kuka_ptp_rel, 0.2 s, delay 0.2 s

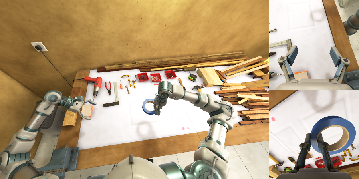R joints 87 52 -70 124 -88 103 -85, 408 -204 198, 0 0 -100, 41 91 0, 17. L joints 59 62 -40 110 -62 88 -57, 424 214 232, -15 -69 -71, -98 21 0, 88. Torso joints 274. Base. Head -8 54. Camera 126 -10 837, 58 -8 -81, -14 -99 0

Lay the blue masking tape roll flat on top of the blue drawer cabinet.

R: PTP_REL {A1 0.03, A2 -0.12, A3 0.01, A4 0.02, A5 0.01, A6 0.06, A7 0.13}
R: GRIP(0.0)
L: PTP_REL {A1 -0.08, A2 0.11, A3 0.05, A4 -0.01, A5 0.07, A6 -0.02, A7 -0.12}
